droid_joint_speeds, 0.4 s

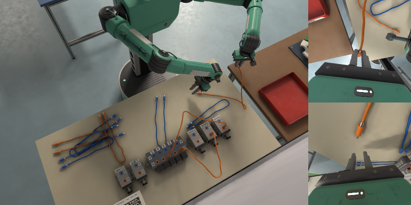R joints 94 -13 -122 68 -76 92 -6, 544 63 56, -8 -52 -85, 99 -14 -1, 24. L joints 83 58 -78 103 -92 97 21, 577 335 204, -1 0 -100, -41 -91 0, 13. Torso joints 654. Base. Camera 1055 -476 1389, -38 19 -91, 46 89 -1

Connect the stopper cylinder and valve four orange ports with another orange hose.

[0.01, 0.00, 0.01, 0.01, 0.01, 0.01, 0.00, 0.78, 0.03, -0.07, -0.03, 0.02, 0.01, 0.00, 0.10, 1.00, -0.006, 0.000, 0.048, 0.000]
